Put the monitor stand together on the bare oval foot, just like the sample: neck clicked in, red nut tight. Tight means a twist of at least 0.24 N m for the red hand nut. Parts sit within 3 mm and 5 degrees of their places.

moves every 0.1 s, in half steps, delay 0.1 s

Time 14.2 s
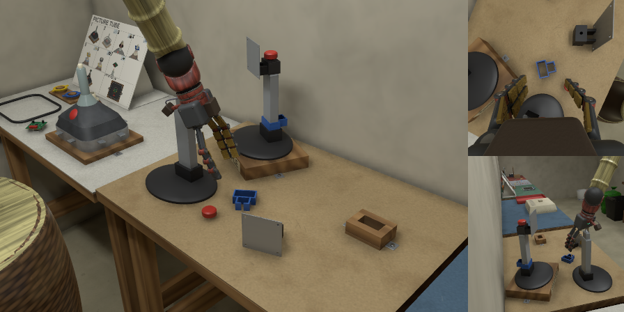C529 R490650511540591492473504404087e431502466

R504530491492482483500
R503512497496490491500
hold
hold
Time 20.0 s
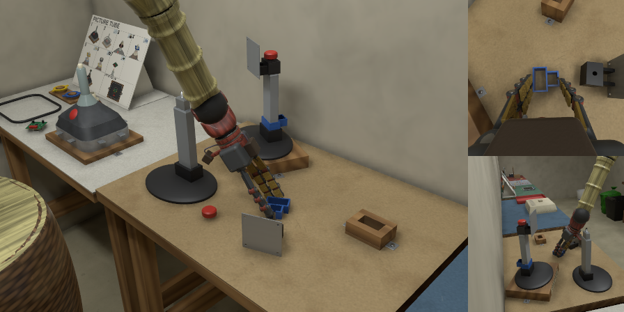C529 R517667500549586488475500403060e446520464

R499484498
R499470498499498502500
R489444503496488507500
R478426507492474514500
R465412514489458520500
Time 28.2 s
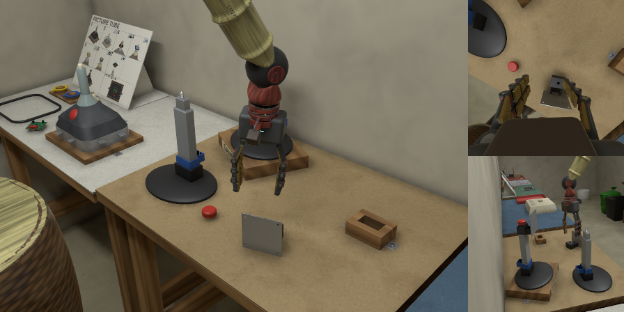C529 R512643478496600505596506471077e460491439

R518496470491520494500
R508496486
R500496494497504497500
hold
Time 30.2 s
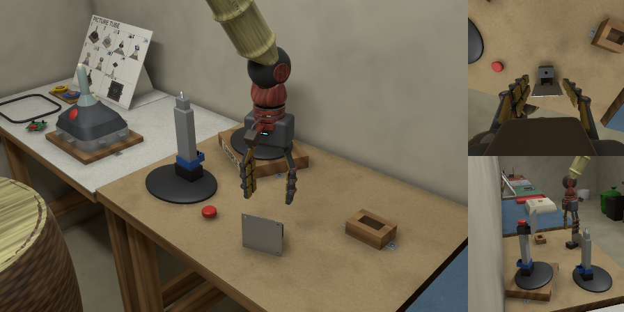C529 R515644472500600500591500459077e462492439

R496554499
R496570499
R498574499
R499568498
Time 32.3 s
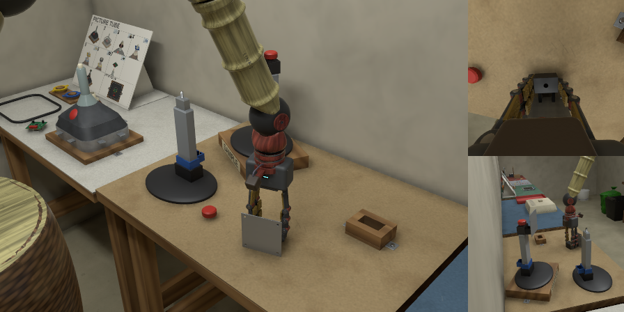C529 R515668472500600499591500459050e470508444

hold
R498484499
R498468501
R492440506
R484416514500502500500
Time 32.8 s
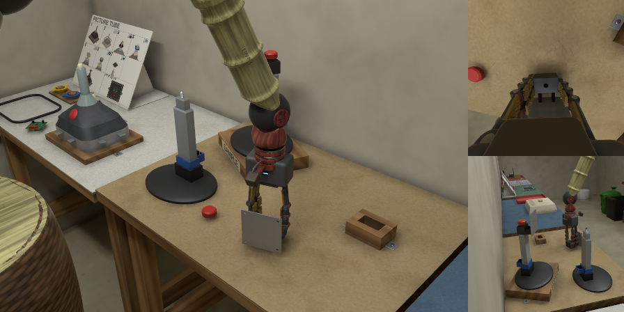C529 R515663473500600499591500459050e468504444

R476404529500504500500
R467404539500506500500
R458410549499508502500
R457410555499510502500
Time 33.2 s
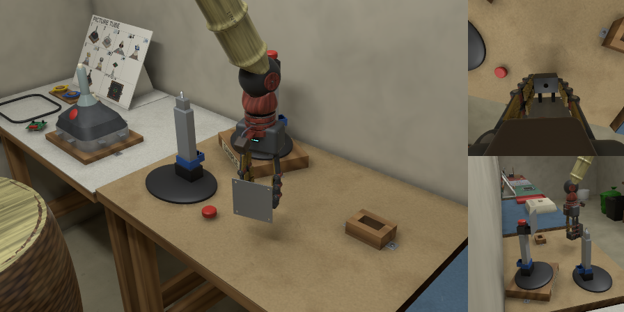C529 R509645480500600500589500455050e458491443

R451412560499510502500
R449414561500510500500
R446416564500512500500
R443416568499512502500
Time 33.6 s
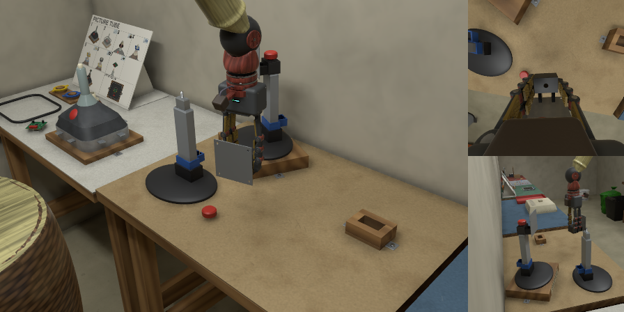C529 R499628492501600499586499448050e446481445

R442418570501512502500
R440420571501512502500
R439424573500512500500
R436426576500512500500
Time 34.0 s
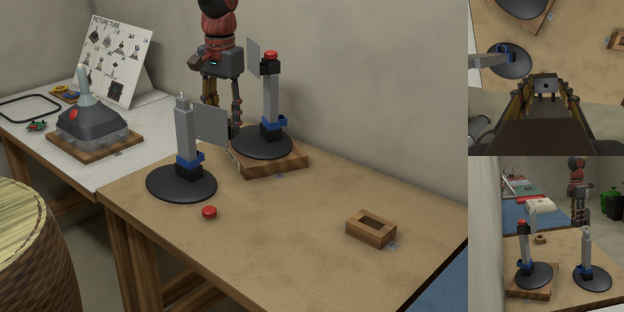C529 R488613507500600499581499441050e435474447

R434434578500514500500
R435438580502514501500
R433446582501512502500
R433456582501512502500
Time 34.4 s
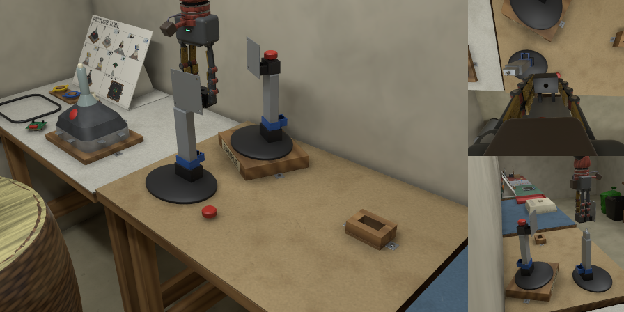C529 R475601523501600499575499434050e426472451

R437470572499512502500
R447482560502510501500
R462492542502506501500
R479494525502504501500
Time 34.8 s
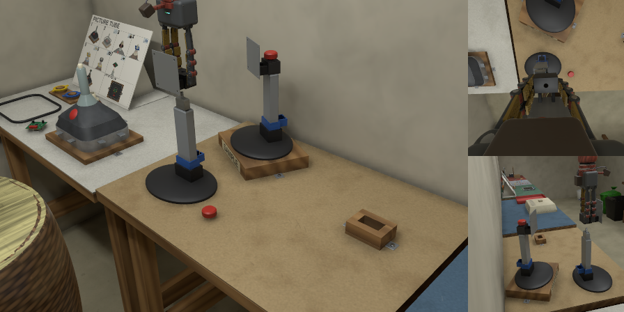C529 R464598537500600499570499429050e421474457

R491494510
hold
hold
hold
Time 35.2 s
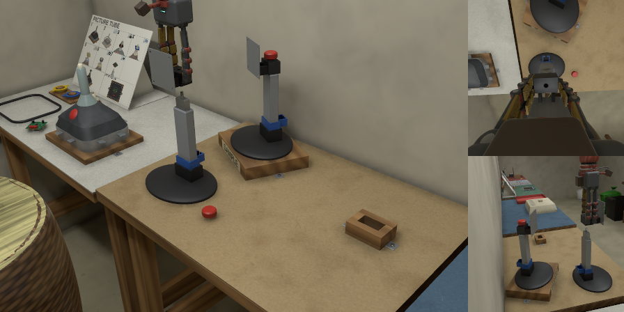C529 R463597538500600500570500428050e421474458

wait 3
R503496495
R505496495
hold
hold
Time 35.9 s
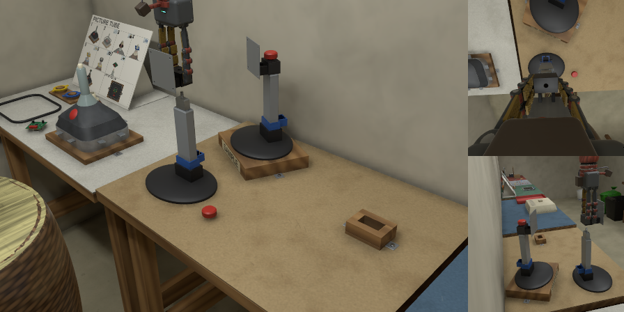C529 R463598538500600500570500428050e421474458

hold
R499506496
R499516496
R500528494
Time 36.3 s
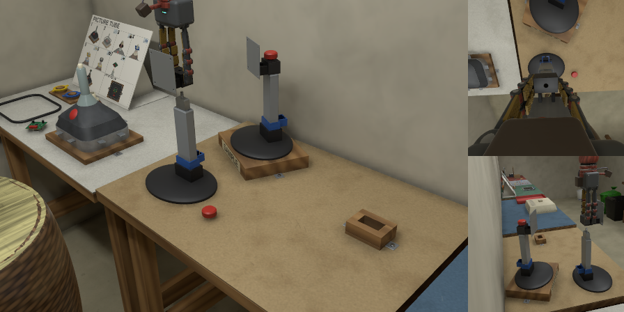C529 R463599538500600499570500428050e422475459

R499530496
R499530496
R501526498
R501526496
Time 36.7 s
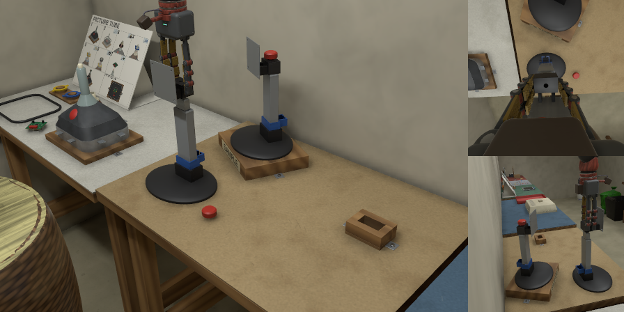C529 R463606538500600499570499428050e423478461

R501526496
R501528496
R501528496
R499524496
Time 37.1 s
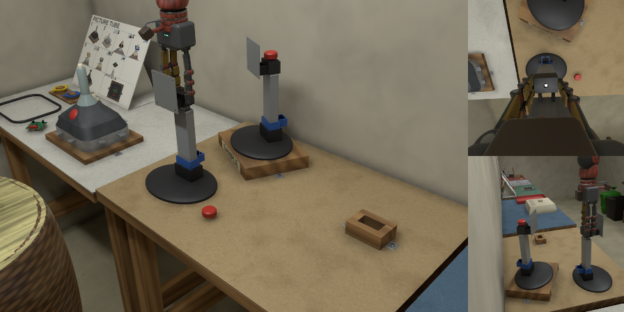C529 R463613538500600499570499428050e424481463

R499518498
hold
R499508496
hold
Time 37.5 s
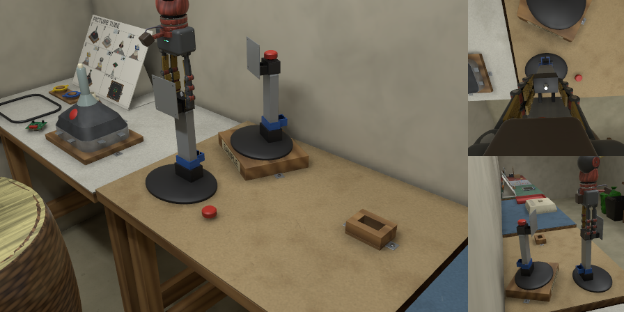C529 R463614538500600500570499428050e424482464

Re510508517
hold
hold
hold
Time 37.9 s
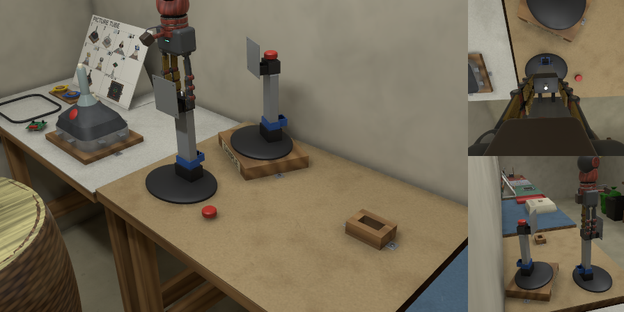C529 R463614538500600499570499429050e425481464

R499508496500500500515
R499508496500500500509
hold
hold
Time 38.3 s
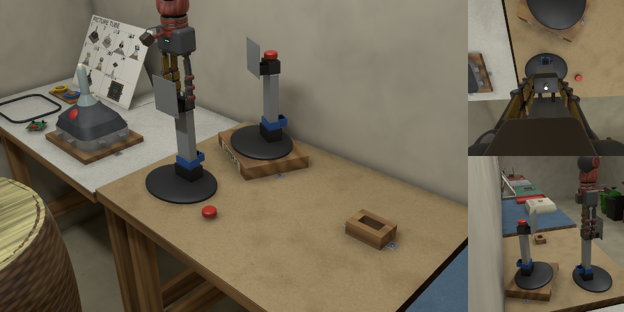C529 R463615538500600499570499429054e425482465

hold
hold
hold
R501496496
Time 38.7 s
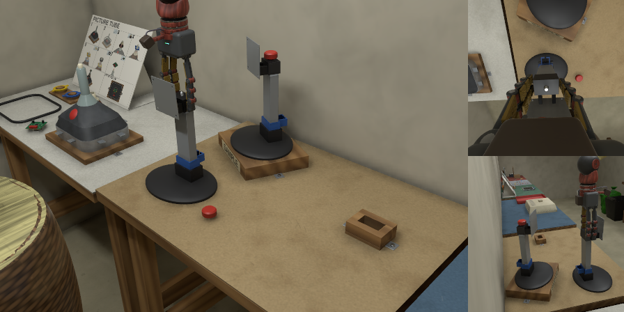C529 R463616538500600499570499429059e425481464

hold
hold
hold
R509494506500500500505
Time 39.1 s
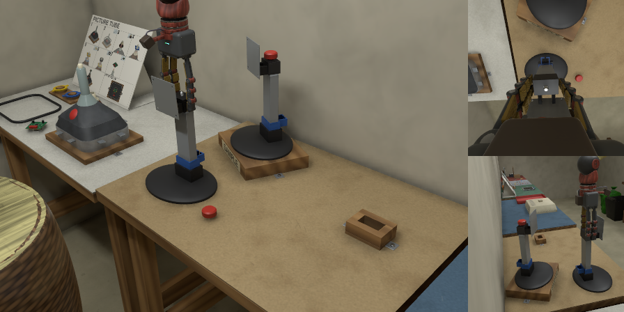C529 R463616538500600499570499429059e425482465

R520490518
R540484535500498500500
R561482545500494500500
R585496531502480501505
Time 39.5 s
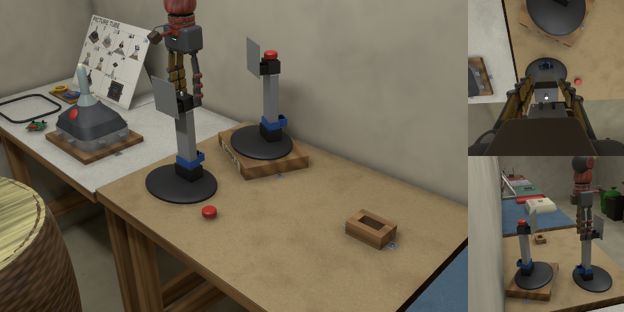C529 R471614544500600499571499430063e428486468

R601516502502464501500
R600536466502448501497
R585546446502440501500
R552558427501436498500
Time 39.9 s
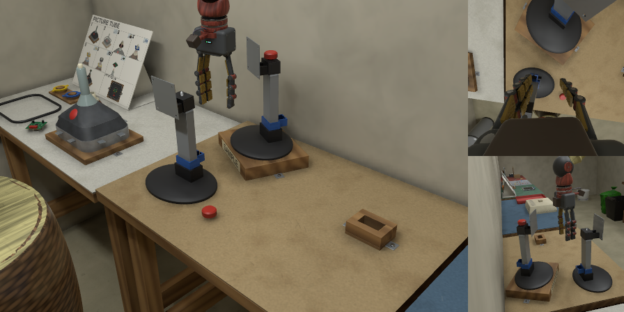C529 R490620541499600499590501456064e439494468

R521568412501432498500
R495572408501432498500
R484572405501436498500
R477568407501438498500
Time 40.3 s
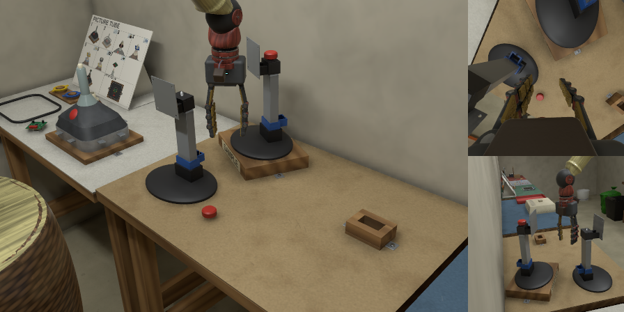C529 R491635524500600500600500501062e443493463

R471568407500440500500
R466568410500440500500
R465566412500444500500
R467558421500450500500
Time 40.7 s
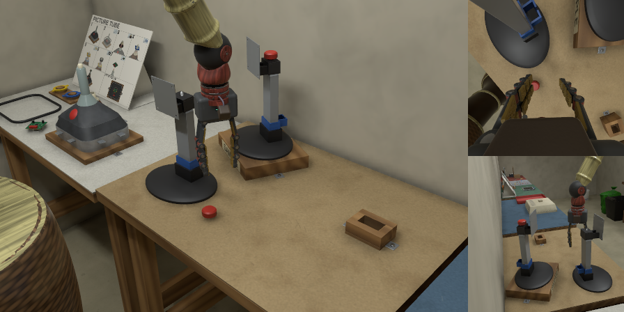C529 R484649506500600500591500541062e445494460

R472546435500460500500
R479530453498472499500
R487518470498482499500
R495506486
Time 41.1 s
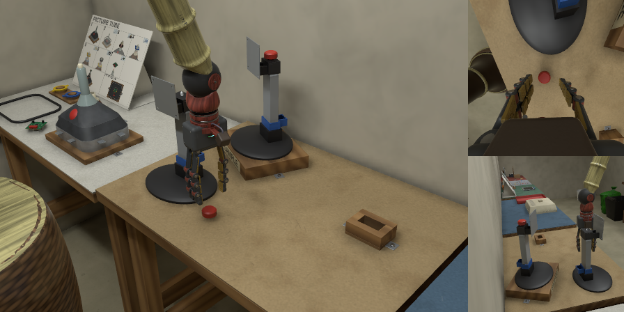C529 R480657496500600500580500560062e446495459

R496502493500498500500
R499498498
hold
hold
hold
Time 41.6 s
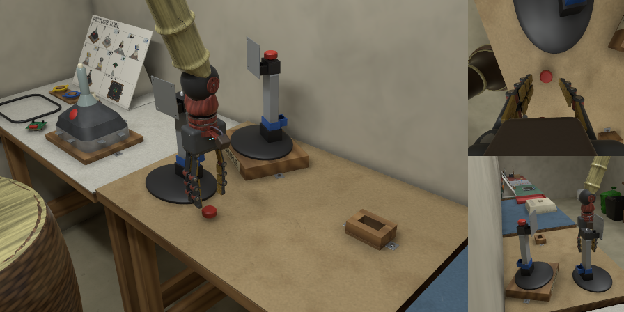C529 R480657495500600499579500561062e446496459

hold
R498496499
hold
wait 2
R499508498500504500490
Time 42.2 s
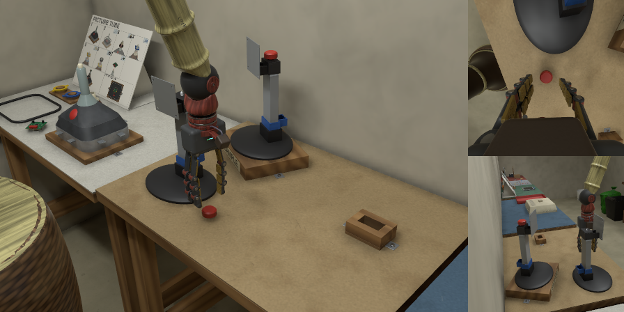C529 R480657496500600499579500561062e446496459

R499522498500506500500
R499540498500508500500
R501548498500508500500
R501542498
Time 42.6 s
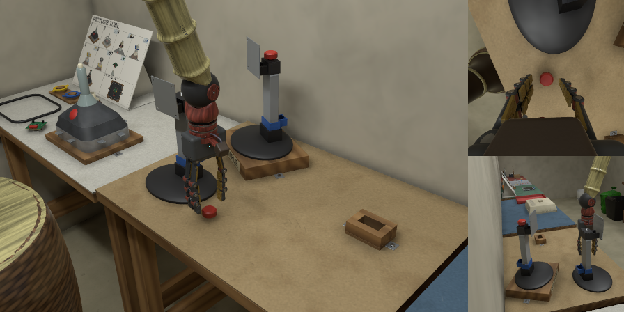C529 R480664496499600499582501557060e449501461

R501526498502502499483
R501510498
R499500498
R498496499500500500500
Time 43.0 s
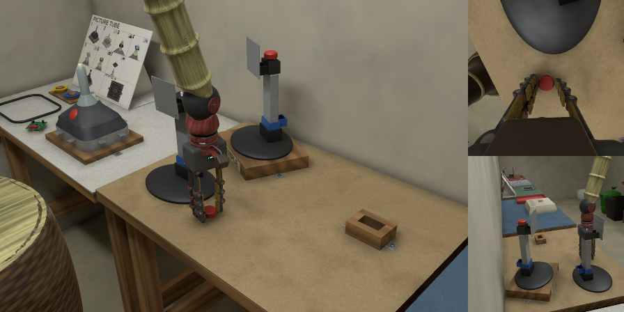C529 R480669495500600500583500556043e450504462

R500496500500500500478
hold
hold
hold
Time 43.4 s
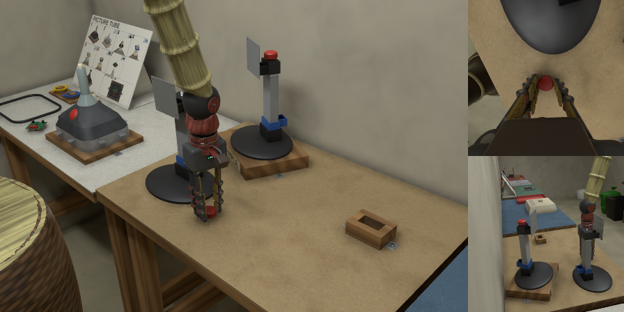C529 R480669496500600500583500556034e450505462

hold
hold
hold
hold
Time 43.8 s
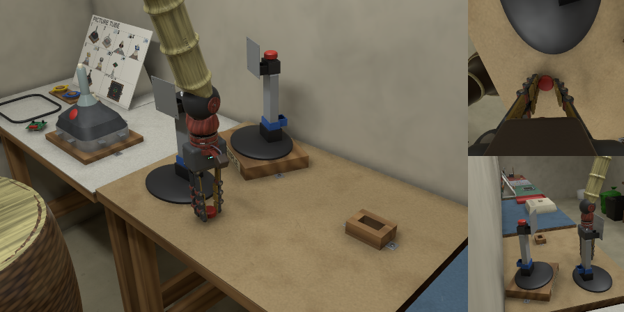C529 R480669496500600500583500556034e450505462

R499484498
R498468499500498500500
R500442508500488500500
R499426518500476500500
R500410531500464500500
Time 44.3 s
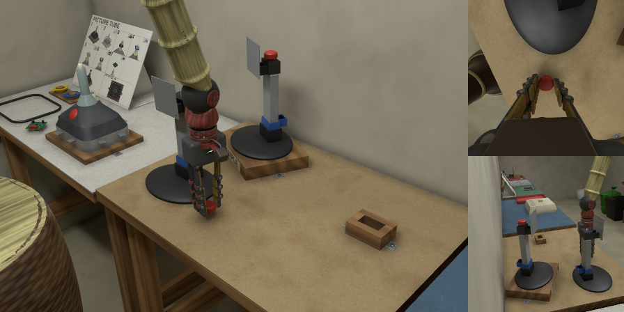C529 R480661497500600500580500560034e446497460

R497404536499456502500
R497400543499450502500
R498400547499446502500
R499398549500442500500
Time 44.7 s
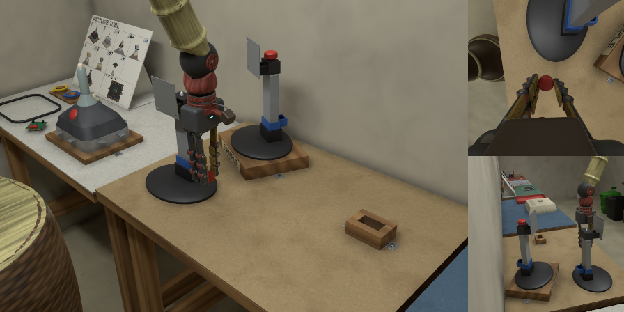C529 R479642505500600500557500582034e440487457

R499398549500440500500
R497396549500438500500
R497398551500438500500
R494398554500434500500
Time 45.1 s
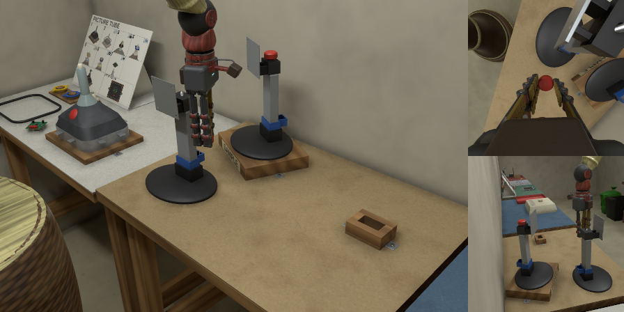C529 R479622515500600500518500598034e433479454

R488406555499432502500
R481414555499430502500
R474426553500430500500
R466442551500430500500
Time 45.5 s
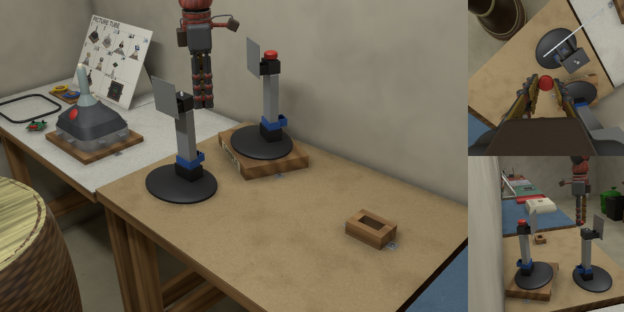C529 R477604526500600499471501596034e428475455

R457460547500432500500
R452482539501440502500
R453500529501452502500
R464508518502466501500
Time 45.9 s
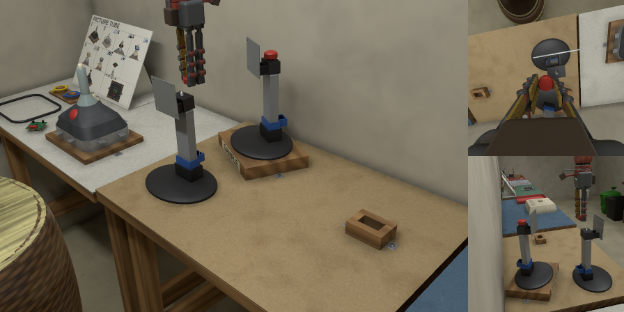C529 R468598536500600499432501573034e423475458

R475508508500480500500
R487502501500490500500
R496498499
R501496498502500501500
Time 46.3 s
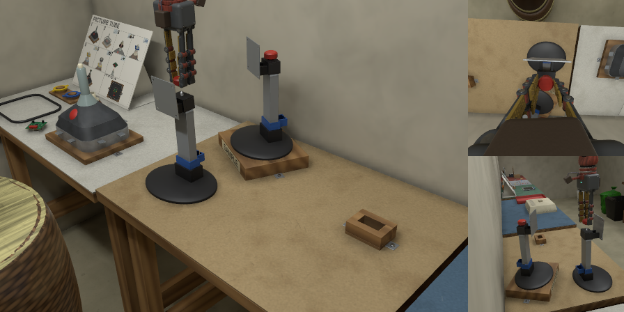C529 R463600538500600499423501564034e422475459

hold
hold
R501504496
R501510498
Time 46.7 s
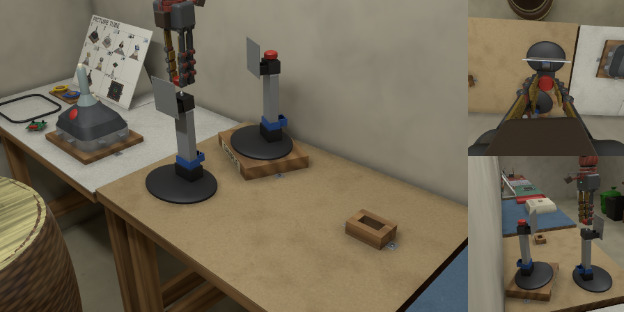C529 R463600538500600500423500564034e422475459

R501514498
R501512498
R501512496
R501510496
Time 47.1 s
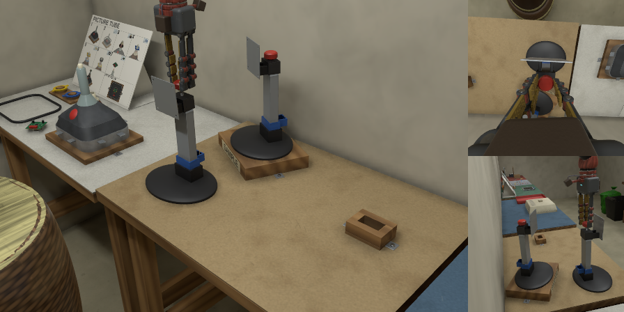C529 R463603539500600499423500564034e423477460

R501510496
R499508496
Re508508517
hold
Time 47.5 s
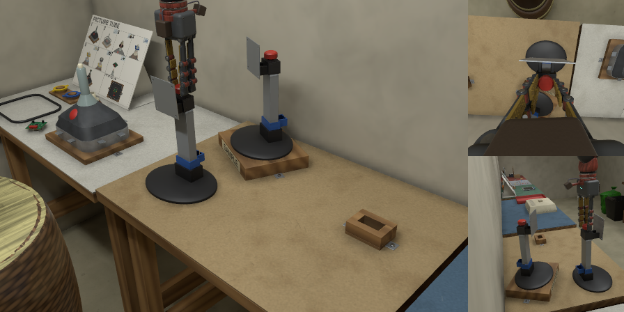C529 R464605538500600500423500564034e423477461

R501502498
hold
hold
hold
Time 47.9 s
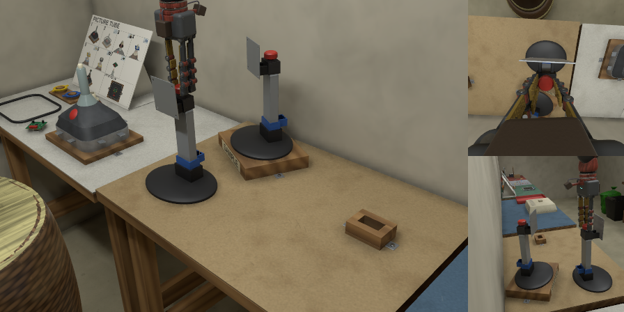C529 R464605539500600500423500564034e423478461

R499502496500546500500
R499502496500592500500
R499502496500618500500
R501502496500622500500
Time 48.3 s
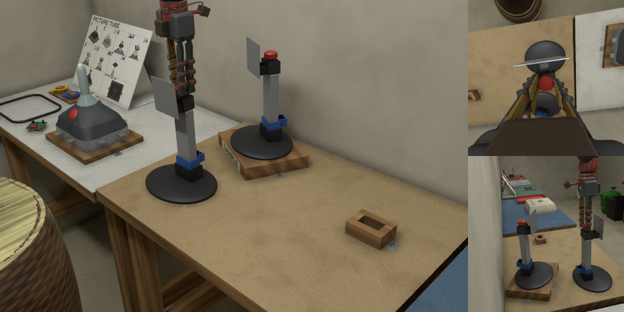C529 R464605539500600500454500589034e423478461

R501502496500622500500
R501502496500622500500
R499502496500622500500
R499502496500622500500
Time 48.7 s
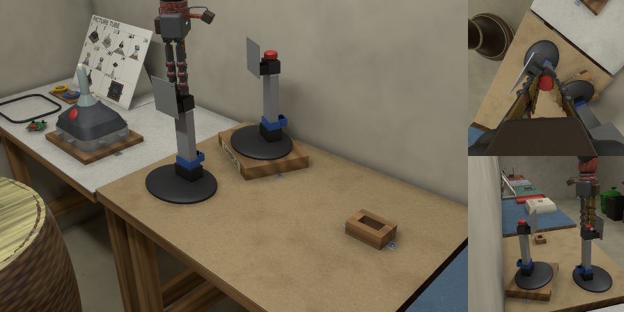C529 R464605539500600499535501594034e423478461

R499502496500620500500
R499502496500620500500
R501502496500622500500
R501502496502622501500
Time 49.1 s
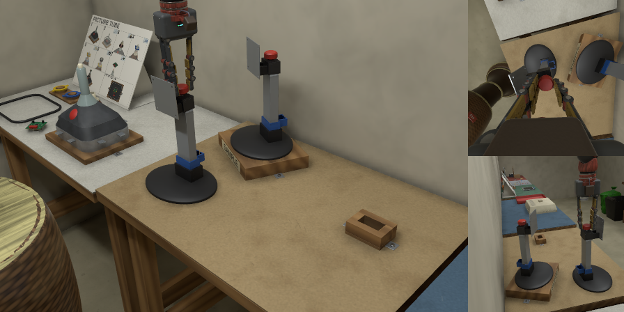C529 R464605538500600499593500537034e423478461

R501502496502622501500
R499502496500622500500
R499502496500622500500
R499502496500622500500
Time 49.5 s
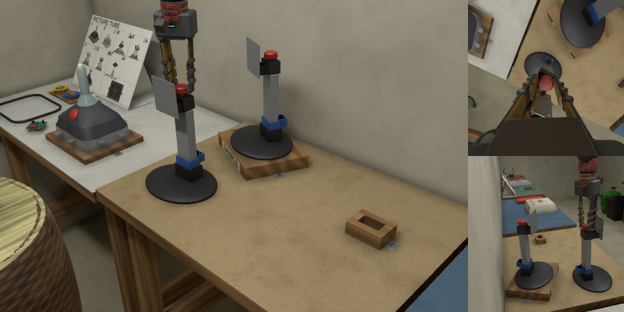C529 R464605538500600499590500456034e423478461

R499502496500622500500
R499502496500622500500
R499502496502622501500
R499502496502620501500
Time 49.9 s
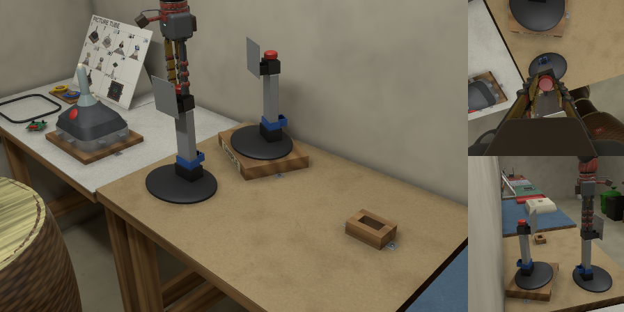C529 R464605538500600499527499404034e423478461

R499502496502620501500
R499502498502622501500
R499502498502622501500
R499502498502622501500
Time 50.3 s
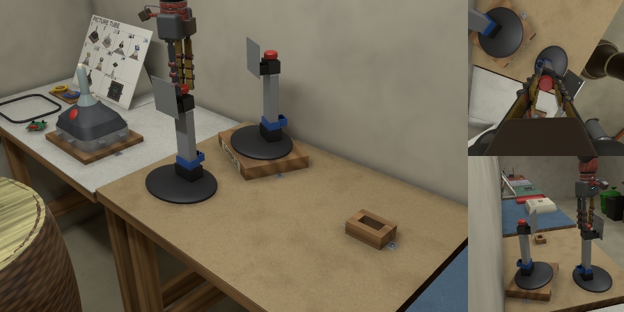C529 R464606538500600499447499415034e423478461

R501502496502622501500
R501502496500622500500
R501502498500622500500
R499502498501614498500
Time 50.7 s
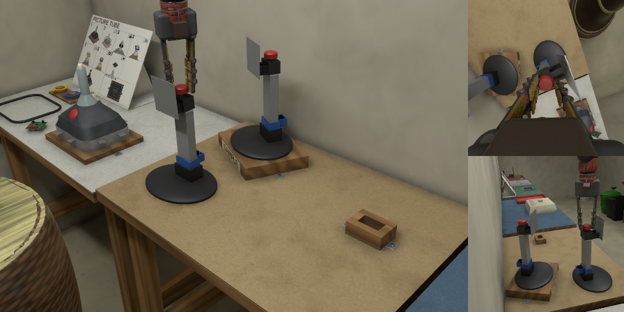C529 R464606538500600499401499483034e423479461

R499502496501574498500
R499502496501532498500
hold
hold
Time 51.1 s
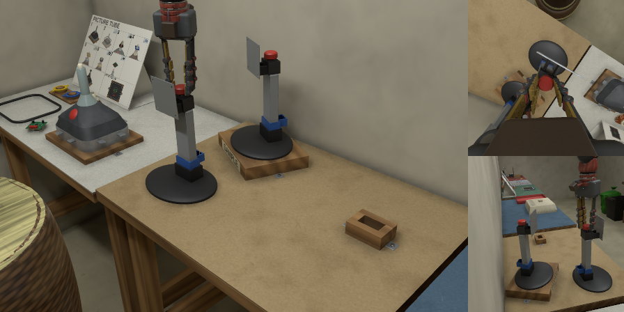C529 R463606538500600499403500526034e423478461

R501502496500500500514
R501502496500500500508
hold
hold
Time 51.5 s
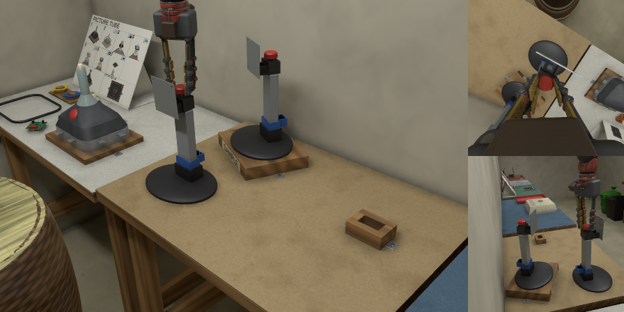C529 R464606538500600499403500526035e423479461

hold
hold
R499494496502492501500
R501496496502454501500
